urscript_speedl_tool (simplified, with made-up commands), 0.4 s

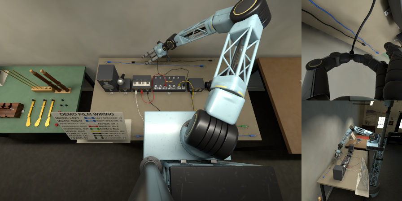R 24 956 793, -48 83 28, -72 -19 -67, 5, tips 0 -15 158, 30 94 176, 0 13 159, -30 97 176. Base. Head 0 69. Camera 1114, 0 93 36, 100 0 0

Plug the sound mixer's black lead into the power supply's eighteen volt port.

speedl(in_tool([0.091, -0.134, -0.173, 0.02, -0.03, 0.20]), a=5)
rq_move(255)
set_thumb([0.000, 0.000, 0.000])
set_index([0.000, 0.000, 0.000])
set_middle([0.000, 0.000, 0.000])
set_ring([0.000, 0.000, 0.000])
set_base([0.000, 0.000, 0.000])
set_head([0.00, 0.00])
